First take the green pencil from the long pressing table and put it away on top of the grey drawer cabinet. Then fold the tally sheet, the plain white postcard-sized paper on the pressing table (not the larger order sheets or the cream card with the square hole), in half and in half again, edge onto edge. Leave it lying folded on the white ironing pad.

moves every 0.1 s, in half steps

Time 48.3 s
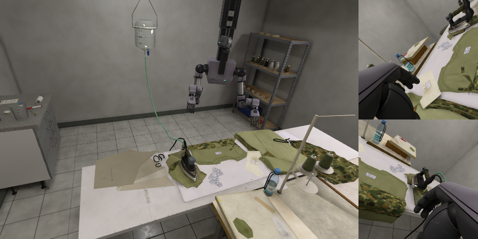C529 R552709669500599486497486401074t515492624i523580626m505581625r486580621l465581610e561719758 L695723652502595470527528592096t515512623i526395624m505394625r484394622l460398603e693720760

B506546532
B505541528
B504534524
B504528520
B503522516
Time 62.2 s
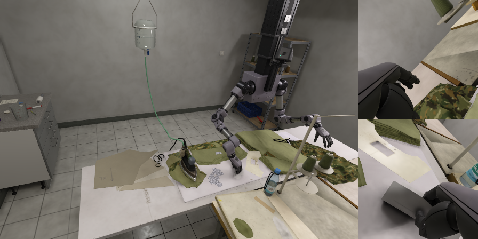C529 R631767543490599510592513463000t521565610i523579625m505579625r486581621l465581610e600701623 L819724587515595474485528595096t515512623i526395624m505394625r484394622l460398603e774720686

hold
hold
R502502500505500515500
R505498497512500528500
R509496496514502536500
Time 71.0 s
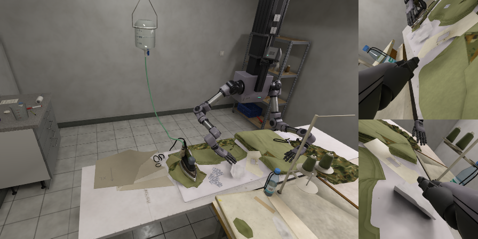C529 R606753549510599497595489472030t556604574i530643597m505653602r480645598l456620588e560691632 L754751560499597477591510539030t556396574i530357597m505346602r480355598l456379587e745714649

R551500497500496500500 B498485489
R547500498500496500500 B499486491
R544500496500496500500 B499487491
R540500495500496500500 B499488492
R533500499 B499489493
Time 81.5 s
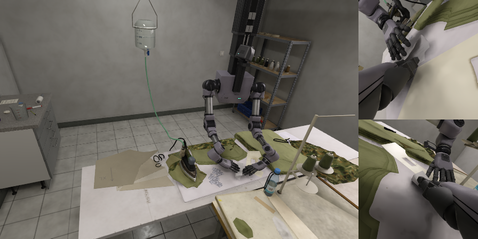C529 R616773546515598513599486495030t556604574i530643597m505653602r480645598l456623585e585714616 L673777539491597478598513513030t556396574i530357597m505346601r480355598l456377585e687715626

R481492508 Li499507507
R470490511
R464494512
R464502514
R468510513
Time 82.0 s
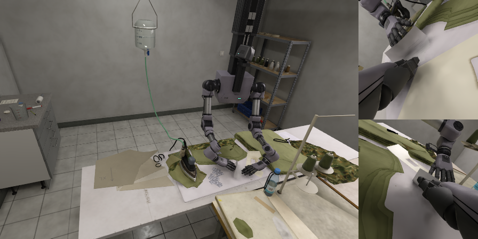C529 R608772549515598513599486495030t556604574i530643597m505653602r480645598l456623585e580716619 L673777539491597478598513513030t556396574i530357597m505346602r480355598l456377585e687715626

R474518510
R487524505
R496524501
hold
R500504500
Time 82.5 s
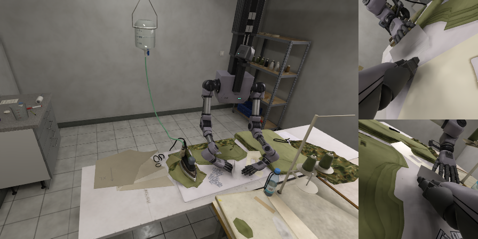C529 R605776550515598513599486495030t556604574i530643597m505653602r480645598l456623585e577716620 L673777539491597478598512513030t556396574i530357597m505346602r480355598l456377585e687715626

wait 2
L502494502i499507508
L500484502
L487486505
L470494511i500502502
R500502500 L460500515i500497497
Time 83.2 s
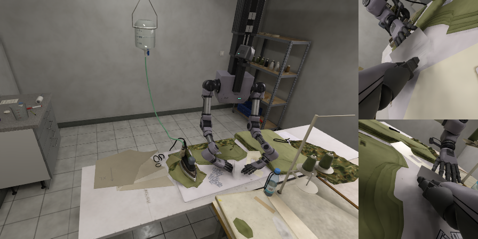C529 R606776550515598513599486495030t556604574i530643597m505653602r480645598l456623585e577716620 L670775540492597478599511513027t556396574i529363604m505346602r480355598l456377585e684716628

L462502513i500496495
L477504507i501495494
L492508502
R502502500 L500514500i500497497
R504502499 L500516500
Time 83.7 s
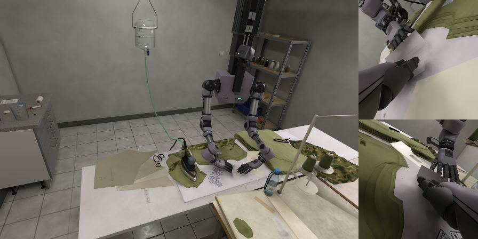C529 R606776550515598513599486495030t556604574i530643597m505653602r480645598l456623585e577716619 L665777542493597478599510513030t556396574i530357597m505346602r480355598l456377585e680716629

R506500499
R508496498
R508494498 Li500502503m500501501
R509492496
R511492495 Li500503503m500502501
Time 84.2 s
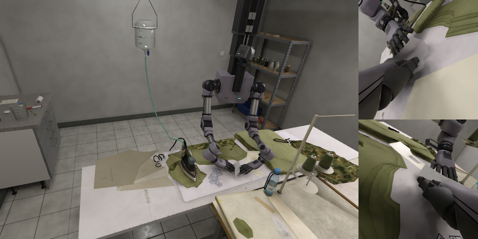C529 R608776549515598513599485495030t556604574i530643597m505653602r480645598l456623585e579716619 L665777542492597478598512513031t556396574i530355595m505346601r480355598l456377585e680716629

R511496495
R511498495 Li500503503
R513500495
R514502497 Li500503504
R512504497
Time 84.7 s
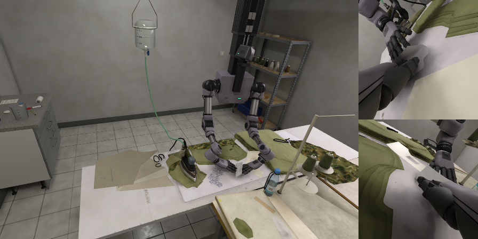C529 R611775548515598513599486495030t556604574i530643597m505654602r480645598l456623585e581715618 L665777541491597478598512513030t556396574i530356595m505347601r480355598l456377585e680716629

hold
R502502500 Li499504504m500500501
Li499504505
Lm500500501
Li499504505
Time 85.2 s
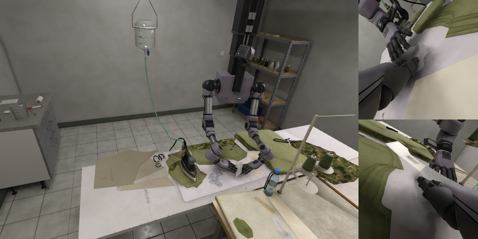C529 R612775548515598513599485495030t556604574i530643597m505653602r480645598l456623585e582715617 L665777542491597478598512513030t556396574i530356596m505347602r480355598l456377585e681716629

R500500500 Li499505505
hold
hold
hold
R500500498500498502500 L502500502
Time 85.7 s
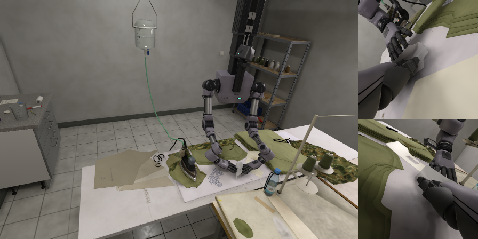C529 R612775548515598513599486495030t556604574i530643597m505653602r480645598l456623585e582715617 L665777542491597478598512513030t556396574i530356596m505347602r480355598l456377585e680716629

R499502494500494502500 L502494502
R500502492500492500500 L508492498
R500502490500492500500 L515494495m500500499
R503504493500494500500 L521496493
R503506497 L525498494i500501501
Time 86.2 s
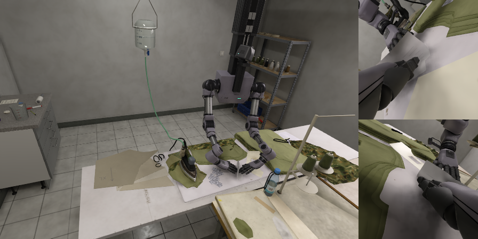C529 R612776546514598514599486501030t556604574i530643597m505654602r480645597l456623585e582713613 L668776541493597478599511513028t556396574i530360600m505347602r480355598l456377585e682716629

R504510499 L523498495i500499500
R502514502 L521498495i500497497m500499500
R500510500 L514498497
L506500499i500497496
Li500497497
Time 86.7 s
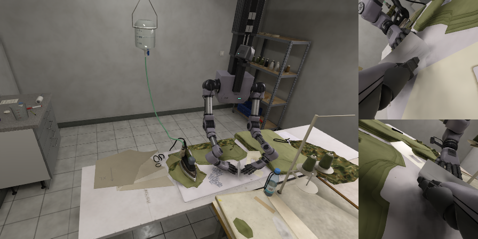C529 R612778546515598514599485501030t556604574i530643597m505654601r480646597l456623585e582712612 L672776540493597478599510513029t556396574i530359600m505346602r480355598l456377585e685716627

hold
Rm500499502
Li500498497
R494492501 L500494500i500499498
R489484505m500497503 L502490500i500500499
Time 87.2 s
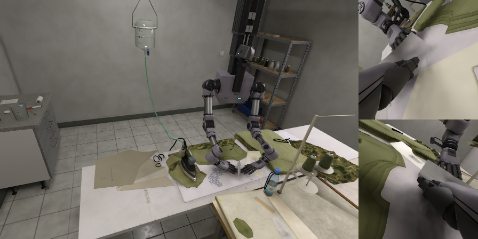C529 R612777546514598514599485501030t556604574i530643597m505654602r480645597l456623585e582713612 L672775540493597478599510513031t556396574i530356596m505346602r480355598l456377585e685716627

R482482512500506502500m500499501r500499501 L513492501500496500500i500501501
R478486521500512502500m500500499 L522498505500490500500
R472492523500510500500 L520508506
R469498517 L509514504500496500500
R479500505m500501499 L502516498
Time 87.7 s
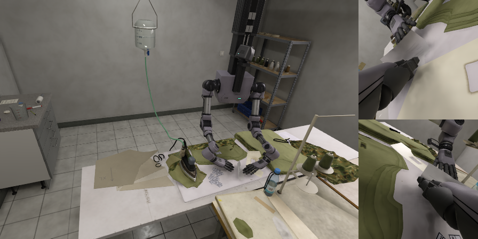C529 R605774550515598513599486495029t556604574i530643597m505653602r480644598l456623585e577717620 L675776541494597478598511518030t556396574i530357597m505346602r480355598l456377585e687716629

R492500500 L498518498
L494514499500504500500
L484506500500508500500
L475504499500512498500m500501500
L473504500500512498500i500502502
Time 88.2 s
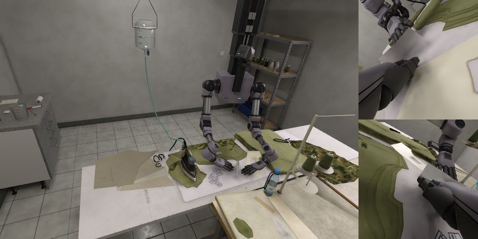C529 R605774550515598513599486495030t556604574i530643597m505654602r480644598l456623585e577717620 L672777540491597478599512513031t556396574i530356595m505346601r480355598l456377585e686716627

L484504502
Li500502503m500501501
Li500502503m500500501
hold
Li500503503
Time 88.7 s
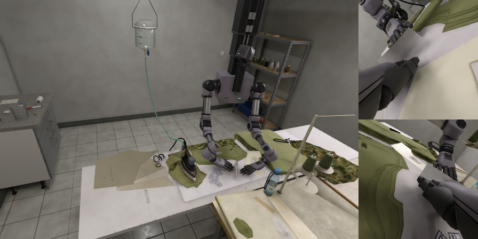C529 R605774550515598513599486495030t556604574i530643597m505654602r480644598l456623585e577717620 L671777540491597478599512511031t556396574i530356596m505346602r480355598l456377585e685715626

hold
R501500494500496500500
R505500485500492500500 Li500503503
R508498482500490500500 Li500503504
R511498485500492500500 Lm500501500
R515498493
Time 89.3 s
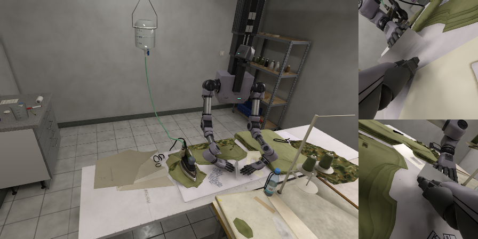C529 R606774547514598514599486501030t556604574i530643597m505654602r480644598l456623585e578714615 L670777540491597478599512511030t556396574i530356596m505346602r480355598l456377585e685715626

R517494494
R516494498 Li500504504
R518496496
R518500496 Li500503503
R518500496 Li500504504
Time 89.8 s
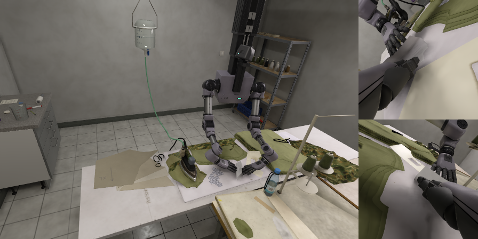C529 R611773546514598514599486501030t556604574i530643597m505654602r480644598l456623585e582713613 L670777540491597478599512511030t556396574i530356596m505347602r480355598l456377585e685715626

R512500499
hold
R500502500
Li499504505
R500500500
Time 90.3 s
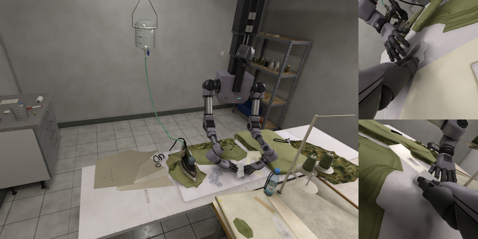C529 R613773545514598514599486501030t556604574i530643597m505654602r480644598l456623585e583713613 L670777540491597478599512511030t556396574i530356596m505347602r480355598l456377585e685715626

hold
hold
R500502502
R504506501
R508510500
R508512498 Li499505505
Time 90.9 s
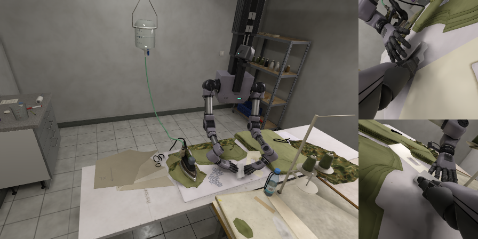C529 R614774545514598514599486501030t556604574i530643597m505654602r480645598l456623585e583713613 L670777540490597478599512511030t556396574i530356597m505347602r480355598l456377585e685715626

R504514499
R500518500
R498520500
R498522500
R498522502r500499501 L500504502m500499500
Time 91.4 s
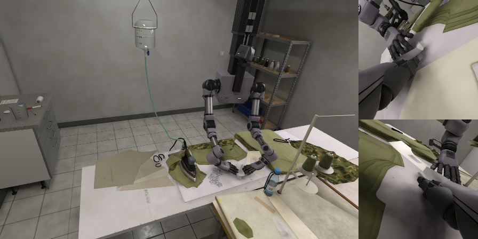C529 R614778545515598514599485502031t556604574i530643597m505656599r480647595l456623585e583712611 L670777540490597478599512511029t556396574i530357597m505347602r480355598l456377585e685715626

R498520502501500504500m500497503 L502496500i499505506
Rm500496505r500496505 L507490496
Rm500494507r501494507 L525490492
Rm500493509r501493509 L545492492i500502502
Rm500492510r501492509 L551488497502500498500
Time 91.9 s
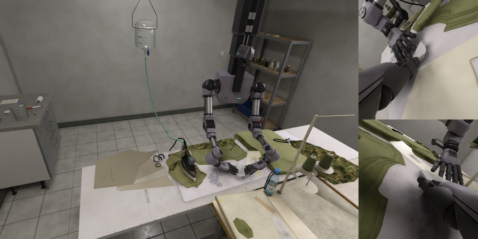C529 R614780545517598513598483503032t556604574i530643597m505657597r479648593l456623585e583711610 L675776539492597478599511511028t556396574i530361601m505346602r480355598l456377585e688715625

Rm500492510r501492510 L542478503502498498500i500499499
Rm500492509r501491510 L515472513500496500500i500496496
Rm500492509r501491510 L491474523500496500500
Rm500492509r501491510 L471488527i500497497
Rm500491510r501491510 L462502523
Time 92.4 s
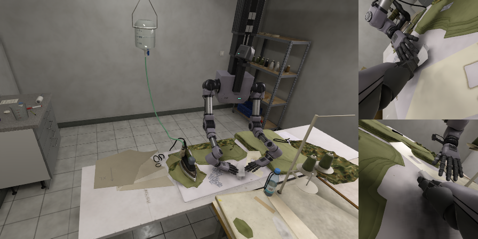C529 R614779545518598513598482503031t556604574i530643597m505655599r480647595l456623585e582711610 L677770542493597478599510513030t556396574i530357598m505346602r480355598l456377585e689717630

Rr501490510 L471522515
Rm500490510r501490511 L483534508
Rm500490510r501490511 L497534503
Rm500490511r501490511 L498530502
Rr501489511 L500518502
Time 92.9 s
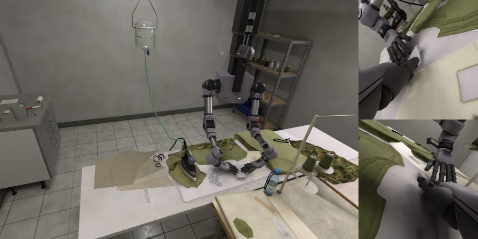C529 R614779545518598512598481503030t556604574i530643597m505654601r480646596l456623585e582711610 L673777544493597478599510513031t556396574i530356596m505346602r480355598l456377585e686717631

Rm500490511 Li500501501
Rm500490510 Li500502502m500501501
Rm500491509
R497512507 Li500503502
R497492507m500490509r501489511 Li500503503m500502501
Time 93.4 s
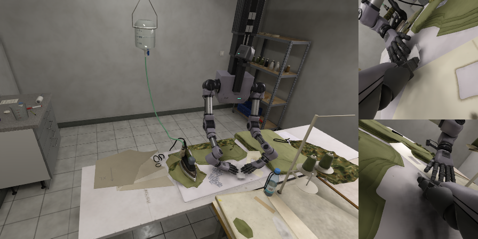C529 R614779545519597512598481503030t556604574i530643597m505654602r480645597l456623585e582711610 L673778544492597478598512513031t556396574i531355595m505346601r480355598l456377585e686717631

R498470509m500490509 Li500504503
R503460522 Li500504504m500502502
R513464538m500498502r500498501
R520482553m500505496r499506494 Li499504506
R521502557m500507494r499509492 Li499505506
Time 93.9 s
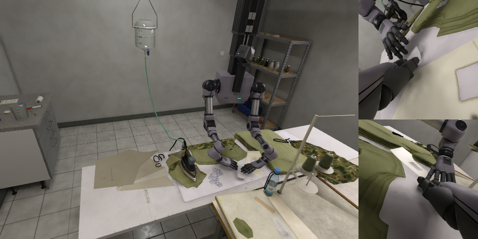C529 R616771552514598514599486502026t556604574i530643597m505645610r481636605l456623585e586716620 L673777544492597478598512513030t556396574i530356595m505346601r480355598l456377585e686717631

R511520539m500507493r499508493 Li499504506m500502502
R500532516m500505495r500504496
R492532502r500502497 Li499505505m500501502
R494528499r500502497 L500506502i499505505
R496526501r500501498
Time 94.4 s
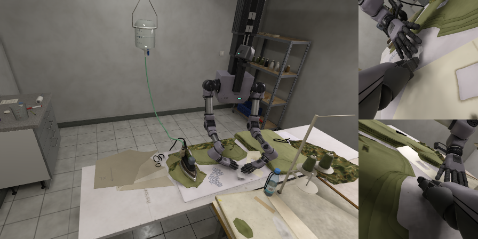C529 R617777557514598514599486502030t556604574i530643597m505654601r480645598l456623585e586717624 L672777544491597478598512513030t556396574i530356596m505347602r480355598l456377585e686717631

R498522500r500501499 Li499505506
R500496502
R500466498m500496504r500499501
R496454482501502506500m500497504r500500499
R491456461501504504500m500499501
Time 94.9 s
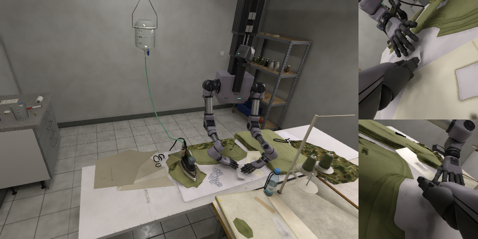C529 R616773555514598514599486502029t556604574i530643597m505653603r480645598l456623585e586717624 L673777544491597478598512513030t556396574i530356596m505346602r480355598l456377585e686717631

R490474437500508502500r500502498 Li499506506
R485490417502510500500m500501499 Lm500502501
R484500409500510500500m500501499
R485504415500508500500r500501498 Li499506507
R490520445500506500500r500500499
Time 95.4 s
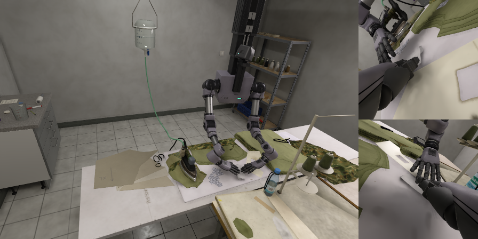C529 R613770536515598514599486494030t556604574i530643597m505653602r480646596l456623585e583708605 L672777544491597478598512513030t556396574i530356596m505348602r480355598l456377585e686717631

R492536475r500499501
R493540497 Lm500500501
R494532501498500500500r500499502
R494530501
R498528500r500498502 L502504502i499507507
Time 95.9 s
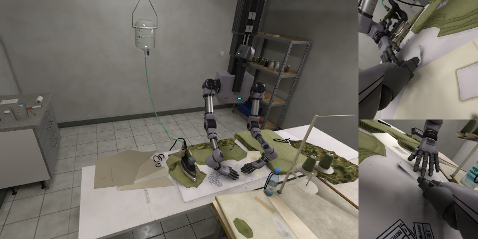C529 R611778532516598513599485494031t555604574i530643597m505656599r480647594l456623585e582702597 L672777544491597478598512513030t556396574i530356597m505347603r480355598l456377585e686717631

R498522502r500498502 L502492502m500500499
Rm500495506 L501478504m500500499
R503508503m500493508r501493507l500499500 L498474509502496498500
Ri500501499m500492509r501492509 L490476512506490501500i500498499
Ri500500499m500492510r501492509 L484486520511482504500i501495495m500499500
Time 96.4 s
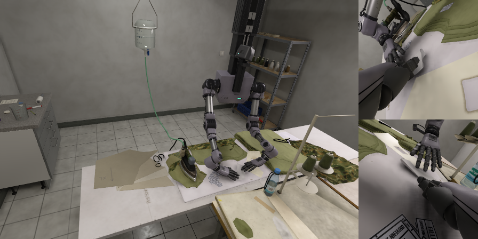C529 R612779532518598512598482494031t555604574i530644597m505657598r480648593l456621587e581701596 L672773545492598480598511516027t556396574i530362603m505347602r480355598l456377585e685718634

R499508504i500499500m500492510r501492509 L478494528516476507500i501495494
Rm500492510r501492509 L475500534517472511500i500499498
R499508504m500491510r501492509 L475502534519470510500i500501500
Rr501492510 L473502537519470510500i500497496
Ri500501500m500491509r501492509 L473500535517472511500
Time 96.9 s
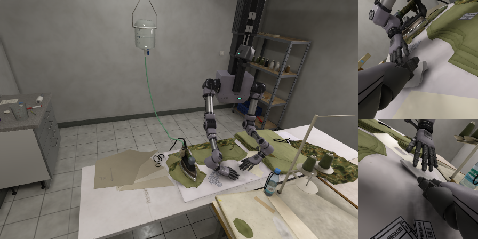C529 R612779532518598512598482495030t555604574i530643597m505655600r480646596l456620588e581701596 L665772554488599492590514542027t556396574i530362603m505346602r480355598l456377585e679721643

R497510507m500491509r501492509 L475500534517472511500
R497508507m500491509 L476502532519472510500
Rm500491509 L481506527514478507500
Rr501492508 L486510520509484504500
R495510505 L492518510505492503500
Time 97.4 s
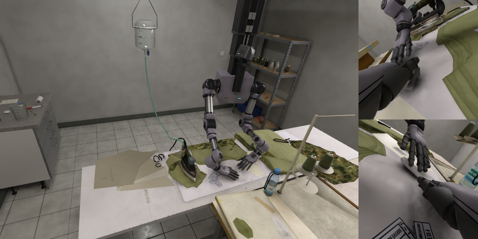C529 R612778532518598511598482494030t555604574i530644597m505653602r480645598l456620588e581702597 L660773561481598501577514562028t556396574i530360601m505346602r480355598l456377585e673721651

R495508505 L499524504
L502528502
R494506508 L500526502
R494494508 L498518502
R491480506m500493507r501494507 L498510502i500501500
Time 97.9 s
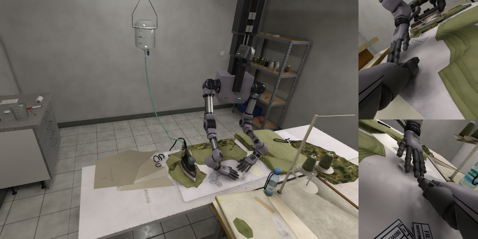C529 R612777532517598512598483494028t555604574i530644597m505651605r480642600l456620588e581703598 L660778561480598501577515562029t556396574i530360601m505345600r480354595l456377585e675722651

R486474503501502506500m500495505r501496504 Li500497496m500503502r500502502
R481474496497502503500m500499502r500499501 Li500500499m500503503r500503503
R471484490490504500500m500506495r500505495 Li501496494m500503503r500503503
R464498486485506499500m500507493r499506493 Li501495493m500503504
R459506483485508497500r499505494 Li501495492m500503504r500503504
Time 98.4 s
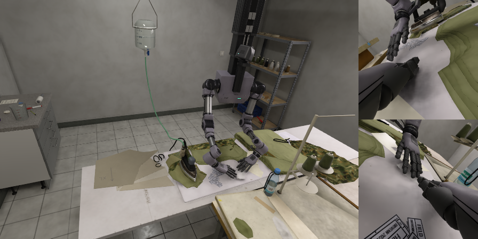C529 R606773530516599505598484492029t555604574i530644597m505651605r480642601l456620588e578707603 L660778561479598501577516562029t556396574i530359600m505345600r480354596l456377585e675722651

R462506484485508497500 Li500500499m500504504
R475504489 Lm500504505r500504505
hold
Li500497496m500504505
Li501496494
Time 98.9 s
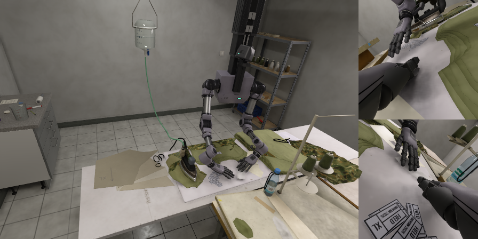C529 R601773527517598498598482489030t555604574i530644597m505653602r480644597l456621588e574708604 L660778561479598500576516562028t556396574i530361602m505346601r480355597l456377585e675722652

Lr501504504
R503510493494502501500 Li500497496
R505526487486504501500 Lm500505505r501504505
R511530485484502502500 Li500501500
R514522491l499502497
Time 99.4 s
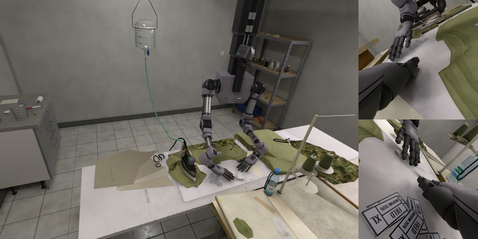C529 R602777525517598491598482489030t555604574i530644597m505653602r480644597l456621587e575708604 L660778561479598500576516562028t556396574i530360601m505346601r480355597l456377585e675722652

R517512494496500501500 Li500497496
R515504501 Lr501505504
R513502505 Li501495493
R512502506 Li500496495
R515502505
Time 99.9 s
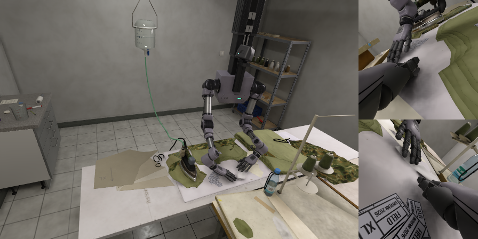C529 R606779524516598489598483489030t555604574i530644597m505653602r480644597l456621588e577708604 L660778561479598500576517562029t556396574i530359600m505347602r480356597l456377585e675722652

R519500504 Li500501500
R517500502
Li500501500
Li501495494m500504505r500504505
Li501495493
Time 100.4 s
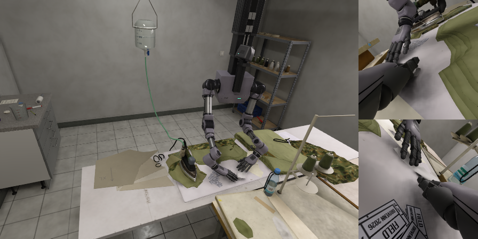C529 R608779525516598489598482489030t555604574i530644597m505653602r480644597l456621588e579708605 L660778561479598500576517562027t556396574i530362603m505347602r480356597l456377585e675722651

Li501494492r500503505
Li500497496
Li500501500
Li500501500
Li500501500r500504504
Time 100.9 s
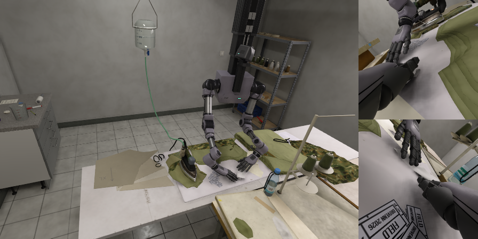C529 R608779525516598489598482489030t555604574i530644597m505653602r480644597l456621587e579708605 L660778561479598500576517562028t556396574i530361603m505347602r480355598l456377585e675722652

Li501496494r500503503
Li501495493r500503503
R502500502498500500500 Lr501504503
R506498501488502503500 Lm500503503r501504503
R515496501484504502500 Li500497496r500504502
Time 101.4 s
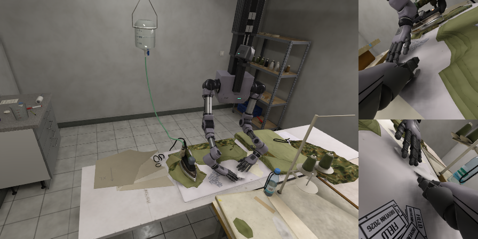C529 R609778524516598486598483489030t555604574i530644597m505653602r480644597l456621587e580709606 L660778561479598499576517562028t556396574i530359600m505348603r480357599l456377585e675722652

R521498503 Li500501500
R525494501500500500500 Lr500502499
R525488503510494500500 Li500501500m500503503r500501499
R524484507518492498500 Li501495494
R521482512518492498500 Li501495493
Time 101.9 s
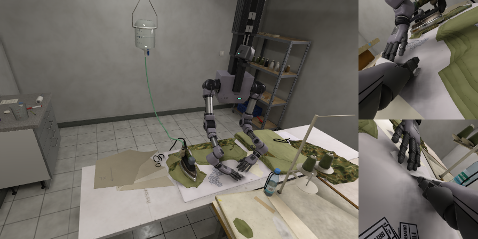C529 R615776525516598489598483491030t555604574i530644597m505653602r480644597l456621587e583709606 L660778561479598500576517563028t556396574i530361602m505346601r480356596l456377585e675722652

R518482516516494498500 Li501494492r500500501
R515484523512496499500 Li500497495r500500501
R514484526508498500500 Li500501500m500504505r500500502
R510488528 Li500501500r500501503
R509490531 Li500501500m500505506r500502504
